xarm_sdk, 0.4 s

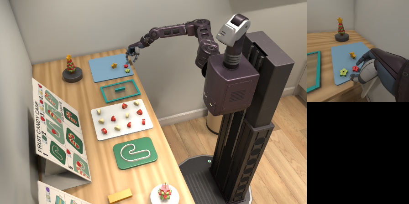R 344 -553 924, 40 43 -81, 74 -68 0, 19, tips 13 17 104, 13 61 106, 5 37 63, -8 34 55, -18 33 50. Base. Camera 619 842 1968, -20 -69 -70, -96 28 0
arm.set_servo_cartesian([344.1, -552.5, 924.2, 179.9, -36.0, 47.4])
arm.set_gripper_position(199)
arm.move_thumb(12.8, 17.4, 104.2)
arm.move_index(12.5, 61.1, 105.5)
arm.move_middle(5.5, 36.6, 62.5)
arm.move_ring(-8.5, 34.0, 55.2)
arm.move_little(-17.6, 32.9, 50.1)
base.move(0.0, 0.0, 0.0)

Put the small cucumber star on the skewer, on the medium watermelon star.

arm.set_servo_cartesian([359.9, -536.6, 908.9, 179.9, -36.1, 47.7])
arm.set_gripper_position(196)
arm.move_thumb(12.7, 17.6, 104.2)
arm.move_index(12.4, 60.8, 105.5)
arm.move_middle(5.5, 36.7, 62.7)
arm.move_little(-18.2, 32.6, 50.3)
base.move(-0.1, -0.1, 0.0)
